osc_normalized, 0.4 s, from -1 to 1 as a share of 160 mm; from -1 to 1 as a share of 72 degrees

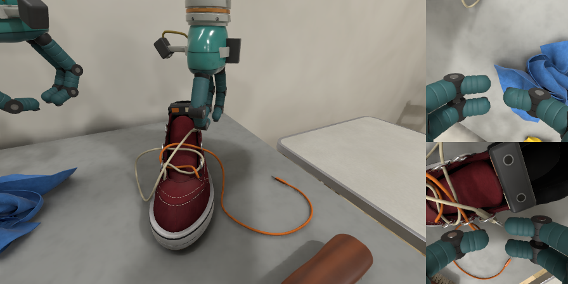R 494 -72 920, 2 1 -100, 90 -44 1, 14, tips 0 -16 129, 12 15 131, -12 15 130. L 509 169 963, 8 -1 -100, -79 60 -7, 11, tips 0 14 129, 12 -14 131, -12 -13 131. Base. Head -12 30. Camera 197 -19 1058, 85 -18 -50, -21 -98 0

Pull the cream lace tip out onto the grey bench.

[0.011, 0.003, -0.069, 0.028, -0.031, 0.049, 0.78, 0.000, 0.000, 0.000, 0.000, 0.000, 0.000, 0.000, 0.000, 0.000, 0.000, 0.000, 0.000, 0.000, 0.000, 0.000, 0.83, 0.000, 0.000, 0.000, 0.000, 0.000, 0.000, 0.000, 0.000, 0.000, 0.000, 0.000, 0.000, 0.000, 0.000]
